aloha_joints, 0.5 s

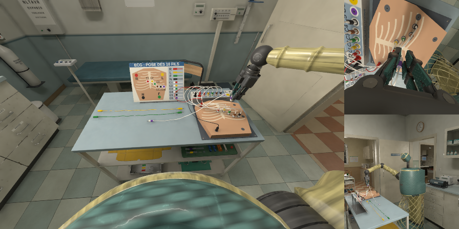R joints 156 66 21 112 -66 -74 -59, 628 -470 1023, 2 10 -99, -100 7 -1, 14. Torso joints 606. Base. Head -8 47. Camera 129 -12 1454, 68 -9 -73, -14 -99 0
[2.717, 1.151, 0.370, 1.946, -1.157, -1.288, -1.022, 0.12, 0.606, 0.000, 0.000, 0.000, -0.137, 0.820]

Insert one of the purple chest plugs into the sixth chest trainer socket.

[2.764, 1.464, 0.435, 1.743, -1.104, -1.489, -1.283, 0.07, 0.605, 0.000, 0.000, 0.000, -0.138, 0.820]
